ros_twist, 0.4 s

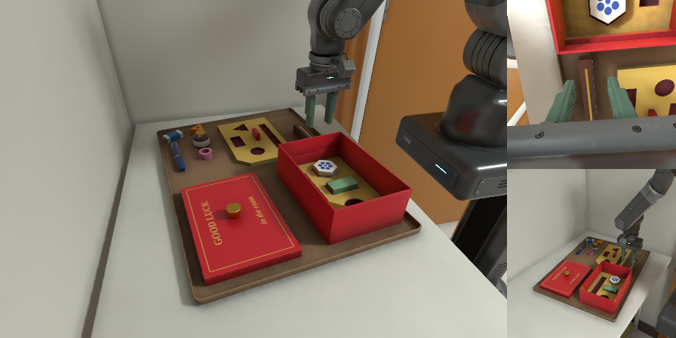R 407 -86 103, 0 1 -100, 99 17 0, 38. Base. Camera 670 538 433, -14 -81 -58, -98 18 -2

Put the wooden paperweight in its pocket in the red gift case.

twist: {linear: {x: 0.004, y: -0.133, z: -0.077}, angular: {x: 0.00, y: 0.01, z: 0.00}}
gripper: {position: 0.038}
cmd_vel: {linear: {x: 0.000, y: 0.000}, angular: {z: 0.000}}
